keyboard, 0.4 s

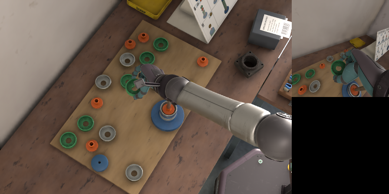R -22 1263 619, -47 88 -5, -12 0 99, 37, tips 15 10 124, 15 78 125, 7 45 63, -10 43 56, -22 42 51. Camera 1500, 1 91 42, 100 -1 0

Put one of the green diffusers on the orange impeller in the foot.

> d72 r40 s5 j1 x15
